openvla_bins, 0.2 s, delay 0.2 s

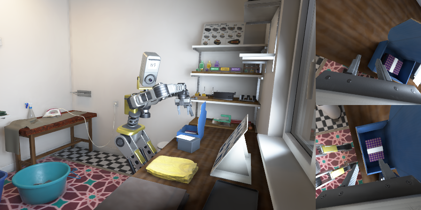R 201 62 1559, 13 94 31, 93 0 -38, 60. L 302 88 1775, 29 95 -13, -10 -11 -99, 44. Base. Camera 507, 3 -99 -16

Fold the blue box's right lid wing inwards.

128 128 129 128 128 128 139 128 128 128 128 128 128 102 128 128 125
